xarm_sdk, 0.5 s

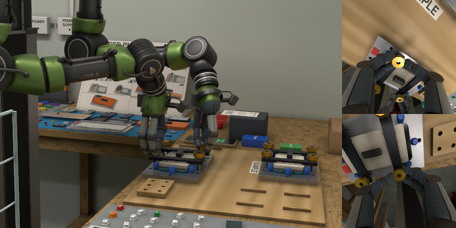R 302 25 63, 0 -1 -100, -12 -99 1, 17, tips 0 -18 144, 12 17 146, -12 14 145. L 413 109 63, -1 0 -100, 53 -85 0, 18, tips 0 19 144, 12 -17 146, -12 -16 146. Base. Camera 669 -1224 411, -25 95 -20, 97 26 3
right.set_servo_cartesian([302.0, 24.9, 62.9, 179.3, 0.1, -6.6])
right.set_gripper_position(112)
right.move_thumb(0.0, -18.4, 144.1)
right.move_index(11.5, 16.8, 146.1)
right.move_middle(-11.5, 13.9, 145.3)
left.set_servo_cartesian([413.2, 109.3, 62.9, -179.8, 0.2, 31.8])
left.set_gripper_position(122)
left.move_thumb(0.0, 18.8, 143.7)
left.move_index(11.5, -16.8, 146.1)
left.move_middle(-11.5, -16.0, 146.0)
base.move(0.0, 0.0, 0.0)

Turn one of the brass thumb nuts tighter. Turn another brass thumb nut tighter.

right.set_servo_cartesian([302.8, 25.5, 63.9, 179.8, 0.3, -4.5])
right.set_gripper_position(143)
right.move_thumb(0.0, -21.0, 144.3)
right.move_index(11.5, 18.5, 146.2)
right.move_middle(-11.5, 16.9, 145.6)
left.set_servo_cartesian([413.7, 108.8, 63.8, -179.8, -0.1, 33.3])
left.set_gripper_position(152)
left.move_thumb(0.0, 20.5, 143.8)
left.move_index(11.5, -18.5, 146.2)
left.move_middle(-11.5, -17.9, 146.0)
base.move(0.0, -0.1, 0.0)
